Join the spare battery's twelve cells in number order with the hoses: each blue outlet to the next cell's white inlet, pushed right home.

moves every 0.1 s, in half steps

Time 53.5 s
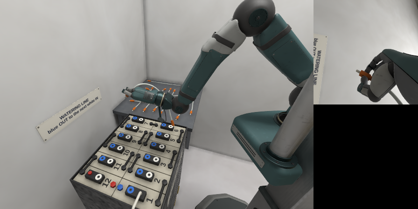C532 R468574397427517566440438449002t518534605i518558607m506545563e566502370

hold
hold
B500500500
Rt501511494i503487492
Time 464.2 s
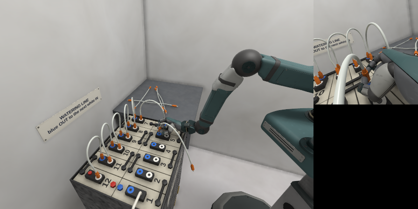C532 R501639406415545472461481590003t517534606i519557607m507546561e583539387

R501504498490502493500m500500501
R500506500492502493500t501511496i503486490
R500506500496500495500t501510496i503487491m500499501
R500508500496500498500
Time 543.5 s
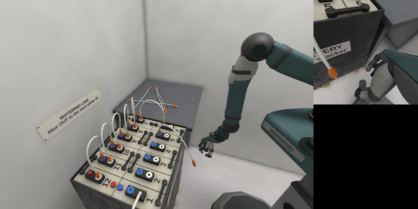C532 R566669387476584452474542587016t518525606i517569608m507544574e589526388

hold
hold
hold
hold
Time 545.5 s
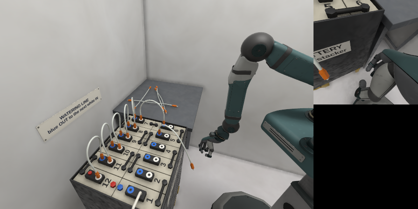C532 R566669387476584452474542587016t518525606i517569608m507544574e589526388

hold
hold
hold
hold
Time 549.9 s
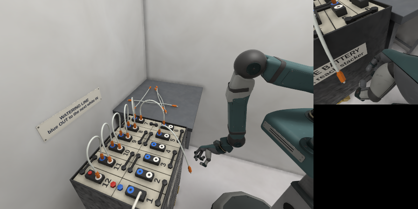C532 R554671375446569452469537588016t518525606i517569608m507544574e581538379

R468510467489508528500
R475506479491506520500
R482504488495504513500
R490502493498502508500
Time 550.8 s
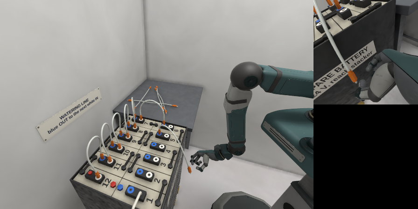C532 R548672371435558450467537587016t518525606i517569608m507544574e578547374

R465504481498496504500
R469504486499496502500
R476502489
R484500491500498500500
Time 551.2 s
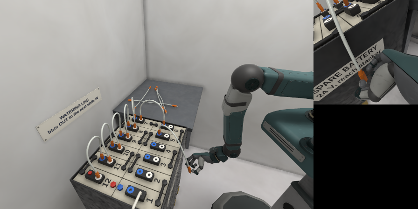C532 R541673367436556448464538585016t518525606i517569608m507544574e578548371

R493500496
R498500499
hold
hold
R500502500
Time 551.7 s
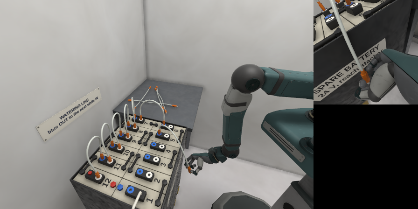C532 R540673366436556448463538585016t518525606i517569608m507544574e578547370

R499504497
hold
hold
hold
Rt500505500i500495500
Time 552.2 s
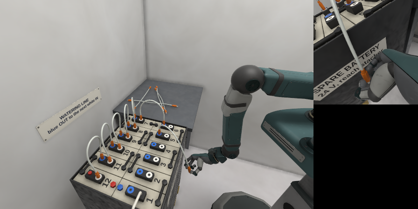C532 R540674366436556447463538585016t518525606i517569608m507544574e578548370

hold
Ri500495500
Ri501495500
Rt500501500i501495500
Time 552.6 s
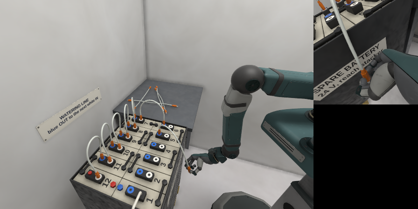C532 R540674366436556447463538585009t518530606i518563608m507544574e578548370

Rt500497500i501495500
Ri500495500
Ri500495500
Ri500495500
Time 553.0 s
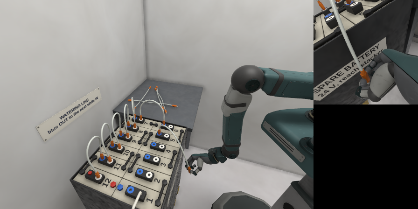C532 R540674366436556447463538585008t518527606i518557608m507544574e578548370

Ri501495500
Rt500506498i501496497
Rt501517493i503488491m500500497
Rt503525487i505481484
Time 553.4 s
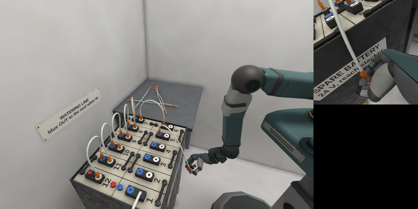C532 R540674366436556447463538585004t518530606i519555607m507544573e578548370

Rt503525485i506478482m500500497
R500496500t503525485i506475481m500500497
R500492500m500500497
R500488500t501524484i506475480m500500497
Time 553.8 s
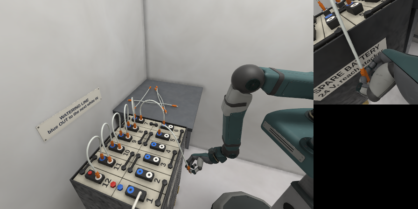C532 R540673366436556447463538585002t520533606i519555608m507544569e578547370

R500484500m500500497
R500486500
Ri506474478m500500497
hold
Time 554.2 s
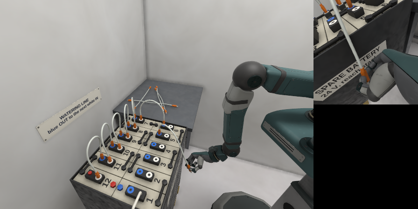C532 R540671366436556447463538585001t520534607i519556609m507544566e578545370

Rm500500497
hold
R500494500502500501500
R500472500503498504500
R500446504503498506500
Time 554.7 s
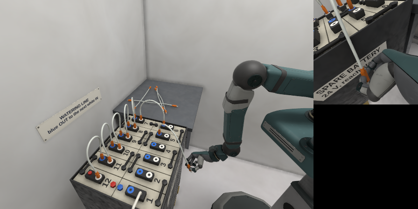C532 R540668366436556448462537585001t520534607i519556609m507544563e579543370

R500422509504500509500
R496406516506500510500
R493400526507502513500
R489402537507504513500
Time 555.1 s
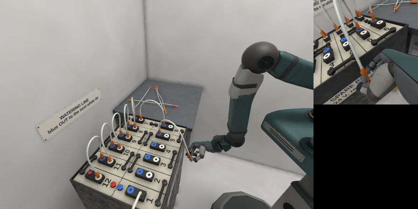C532 R539650370432553450460530587001t520534607i519556609m507544563e583528372

R487408550507508513500
R483416561508510511500
R480428571509510512500
R477440581509512512500
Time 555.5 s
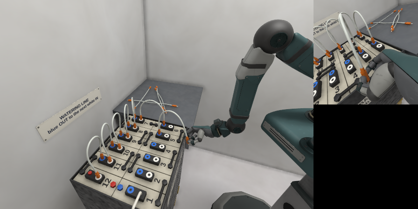C532 R535633382424550458464522591001t520534607i519556609m507544563e591515377

R475454589509514512500
R474466595509516512500
R473480599511516513500
R473496604512514511500t499523483i506474477m500501499
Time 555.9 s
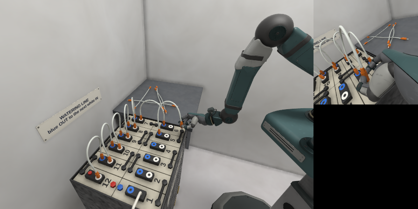C532 R530625401417546469471513595001t520534607i519556609m507544563e595513385

R474514602512514511500
R476528594511512508500
R482542575510510507500
R489544553508506507500
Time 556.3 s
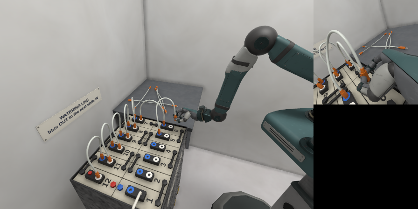C532 R524630419412542479479503598001t519534606i519556609m507545562e593523394

R495538529506504506500
R501526514
R502514505
hold
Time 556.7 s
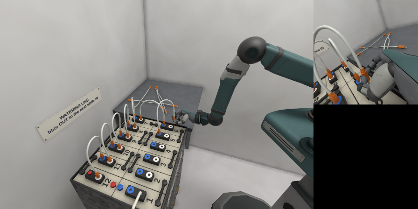C532 R523636423410541482480500598001t519534606i519556609m507545562e591531397

R502502501
hold
hold
R494502499504498502500
R486506497509496505500
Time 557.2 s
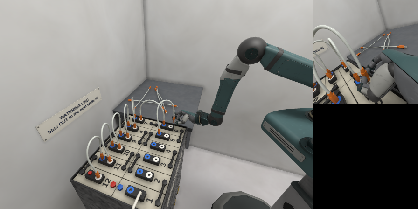C532 R523636423410540482480499598001t519534606i519556609m507545562e591531397

R481510497511496508500
R481508497511496508500
R486506497510496507500t500522485
R492506498507498504500
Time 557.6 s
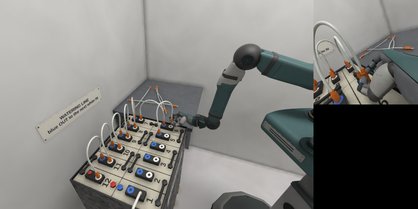C532 R519638422409537483478490597001t518534606i519556609m507545562e588537397

R496502500
hold
hold
hold
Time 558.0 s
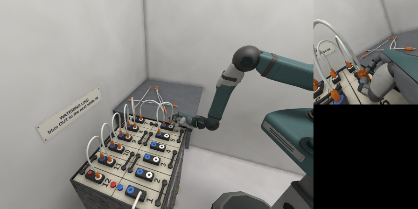C532 R519638422409537483477489597001t517534606i519556609m507545562e588538397

R500504500495500497500
R500506500490502493500
R500506500491502491500
R500504500493500492500
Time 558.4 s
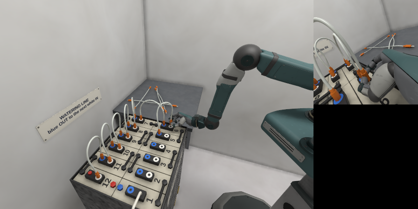C532 R519639422410539481477494597001t517534606i519556609m507545562e588537397

R500506500
R500508500498500499500
R502510501
R501508503
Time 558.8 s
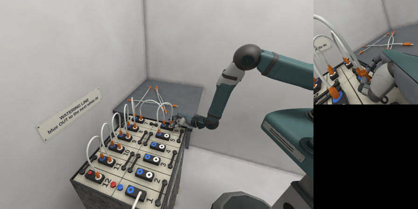C532 R519641422411540481477496597001t517534606i519556609m507545562e588537397

R501506503
R500506500
R500506500
R500506500
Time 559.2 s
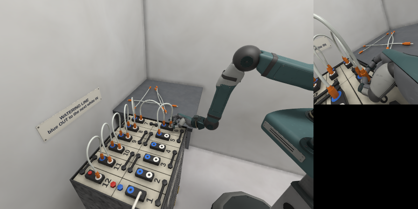C532 R519642422410540481478496597001t517534606i519556609m507545562e588538397

hold
hold
R502508501
R502514501
R503518499
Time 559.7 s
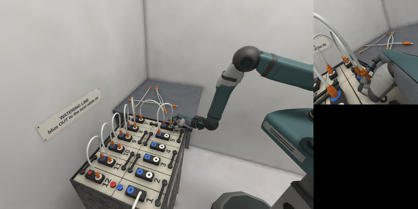C532 R519643422410540481478496597001t517534606i519556609m507545562e588539397

R502520496
R502518496
R504518497t502522486i506473475
R503512499
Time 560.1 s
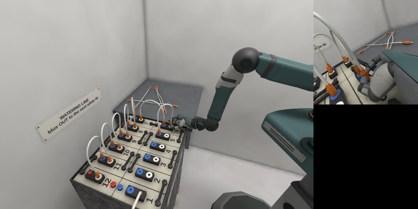C532 R519643422410540481477495597001t518534606i519556609m507545562e588540397

R502506501t504523484i506474478
hold
hold
hold
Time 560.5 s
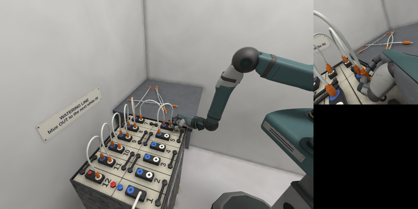C532 R519643422410540481478496597001t519534606i519556609m507545562e588539397

R500500500500500500500
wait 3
R500500500
hold
hold
